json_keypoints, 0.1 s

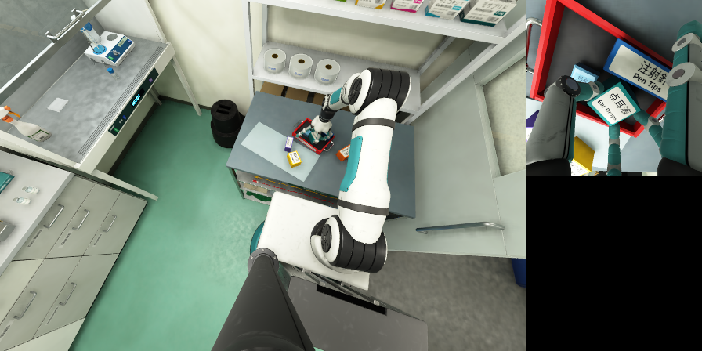R 651 83 59, 0 0 -100, -77 -64 0, 60, tips 0 -37 147, 108 -36 133, 23 31 146, -22 31 146, -105 -35 135. Base. Camera -3 204 931, 34 11 -93, 30 -95 0
{"arm": {"points": [651.1, 83.4, 179.4, 682.0, 108.8, 59.4, 620.4, 58.0, 59.4], "thumb": [0.0, -36.9, 146.6], "index": [108.4, -35.5, 133.2], "middle": [22.5, 31.4, 146.3], "ring": [-22.4, 30.9, 146.5], "little": [-105.5, -34.5, 135.4]}, "base": [0.0, 0.0, 0.000]}

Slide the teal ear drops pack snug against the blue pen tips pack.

{"arm": {"points": [651.2, 81.1, 181.3, 675.0, 103.7, 61.4, 626.8, 60.3, 61.2], "thumb": [0.0, -34.2, 145.8], "index": [108.2, -35.5, 133.6], "middle": [21.6, 29.6, 145.6], "ring": [-22.1, 29.7, 146.2], "little": [-104.5, -33.6, 136.4]}, "base": [-0.1, -0.1, 0.000]}
